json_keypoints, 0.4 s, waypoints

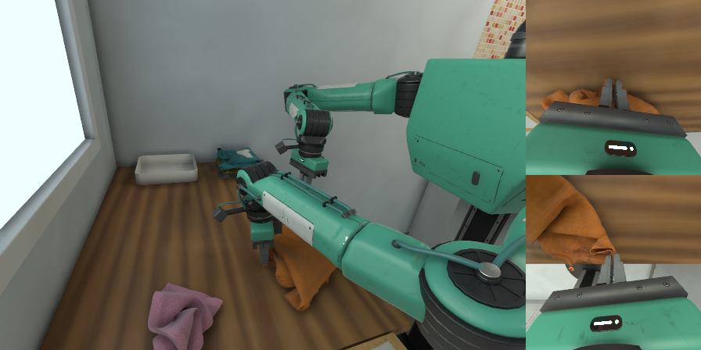R 425 -162 883, 0 1 -100, 32 -95 0, 3. L 569 -3 795, -14 1 -99, -15 -99 1, 6. Base. Camera 697 457 1227, -21 -89 -41, -98 19 8
{"right": {"points": [425.2, -162.2, 1003.1, 421.7, -150.5, 883.2, 429.2, -172.7, 883.1]}, "left": {"points": [585.5, -4.3, 913.9, 567.0, -15.8, 795.2, 570.8, 9.8, 795.0]}, "base": [0.0, 0.0, 0.000]}

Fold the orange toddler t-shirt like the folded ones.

{"right": {"points": [443.4, -181.3, 1025.9, 440.2, -172.0, 905.9, 446.4, -191.7, 906.0]}, "left": {"points": [589.4, 4.6, 918.0, 573.1, -7.3, 798.9, 576.6, 19.7, 798.8]}, "base": [-0.1, 0.0, 0.001]}
